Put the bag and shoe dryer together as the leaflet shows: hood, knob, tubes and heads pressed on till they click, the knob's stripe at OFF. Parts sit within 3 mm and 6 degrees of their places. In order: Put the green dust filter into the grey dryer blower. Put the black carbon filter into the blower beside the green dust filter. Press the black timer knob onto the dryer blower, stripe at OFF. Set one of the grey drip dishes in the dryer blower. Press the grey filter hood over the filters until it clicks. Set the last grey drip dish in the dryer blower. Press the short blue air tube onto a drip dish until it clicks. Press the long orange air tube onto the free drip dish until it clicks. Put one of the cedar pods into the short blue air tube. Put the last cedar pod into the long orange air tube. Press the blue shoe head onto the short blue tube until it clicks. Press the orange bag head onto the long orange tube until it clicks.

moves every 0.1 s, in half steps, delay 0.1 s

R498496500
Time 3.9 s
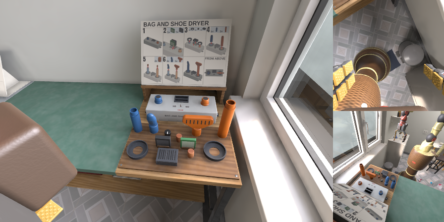C541 R480550251500600500584500446132e395431213

B502500501
B506499502
R498498500 B513499504
B520498507
B526498510
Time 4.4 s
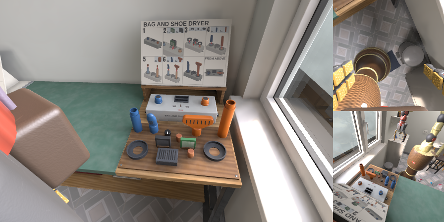C541 R482550254500600500584500446132e397431216

B532497512
B537497513
B540496514
B543496515
B545496516
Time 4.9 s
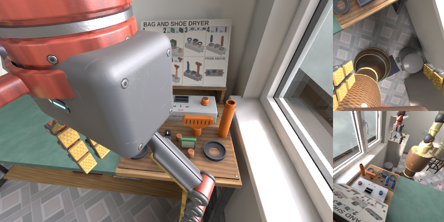C541 R490550274500600500587500450132e406431230

B545497516
B544497516
B543496516
B541496515
B537497513
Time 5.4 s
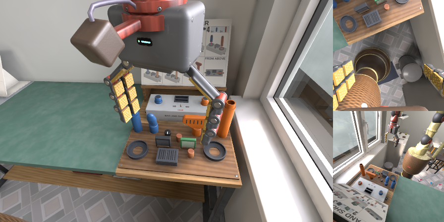C541 R499550298500600500589500455132e418431250

B532498511
B526498509
B520498507
B513498505
B507499503
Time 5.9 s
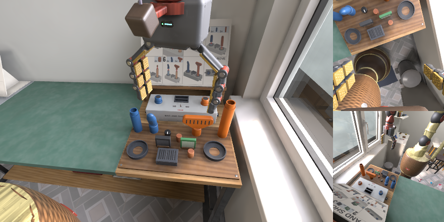C541 R504550314500600500591500458132e424431264

hold
hold
hold
hold
R501508506500506500460
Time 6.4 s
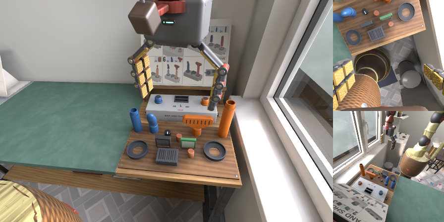C541 R504550315500600500591500458132e425431265

R502518511500514500460
R506540522500526500460
R510558531500538500500
R514578542500550498500
R519588549500556498460
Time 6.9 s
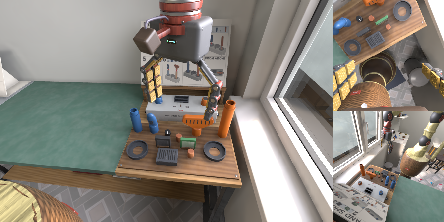C541 R506560320500600499580500440123e431433270

R519594551500560498460
R519594551502562498460
R517594550502562498460
R518594552503562496460
R518596552501562496460
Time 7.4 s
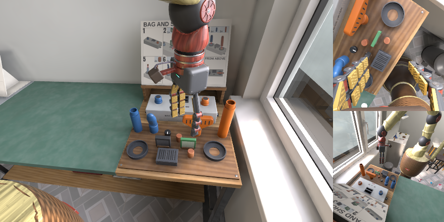C541 R512584334500600499537499407078e447444284

R519592551500560498460
R515584546502554498467
R513572537502546498500
R506552522502528498500
R502532509503514496500
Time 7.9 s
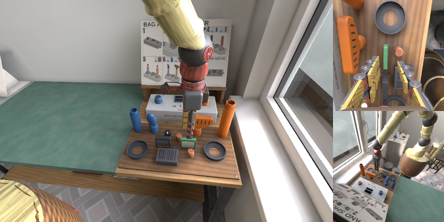C541 R516606345499600498491498400033e460459299

R498512502
R496502499
hold
hold
hold
hold
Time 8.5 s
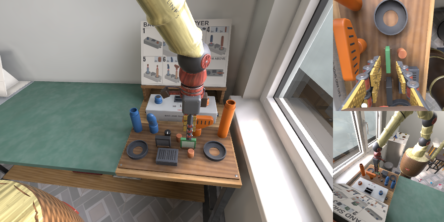C541 R516610346501600500488500401032e461462301

R496494499
hold
R496494499
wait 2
R498504500
R496514499500500502500
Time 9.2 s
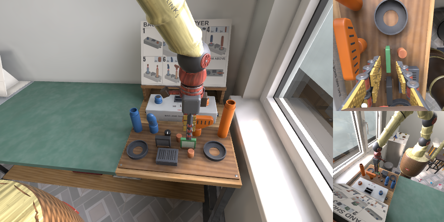C541 R516609346501600500488500401032e461462300

R494528499
R496538499
R496534499
R496522499502498500475
R498508500
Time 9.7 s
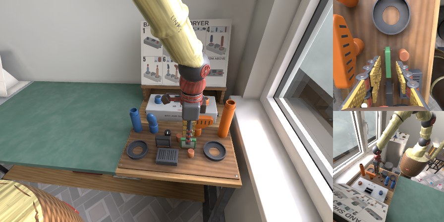C541 R516617346499600499488499401032e464467303

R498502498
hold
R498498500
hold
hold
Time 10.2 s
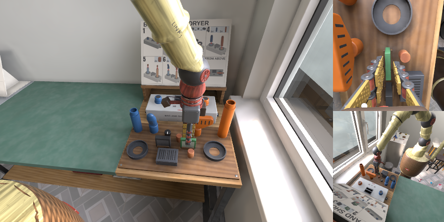C541 R516619346499600500489500401016e465468303

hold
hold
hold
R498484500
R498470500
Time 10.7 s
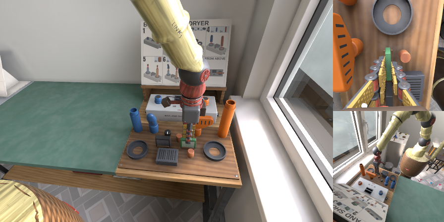C541 R516619346499600500489500401010e465468303

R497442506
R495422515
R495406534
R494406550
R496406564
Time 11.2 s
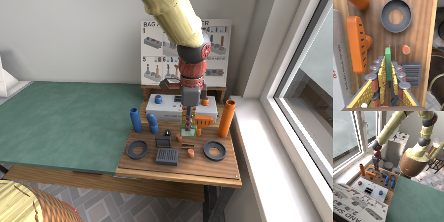C541 R516602351500600500489500401011e460460301

R494414572
R492444584
R491478598
R491510606
R491524608
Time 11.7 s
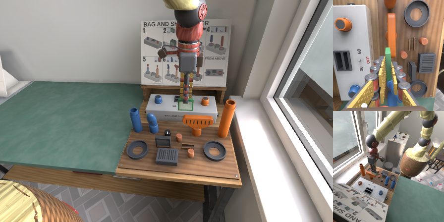C541 R514588372499600499489499401010e455459307

R490532604
R490532602502502498500
R492528594
R492526582
R494524552
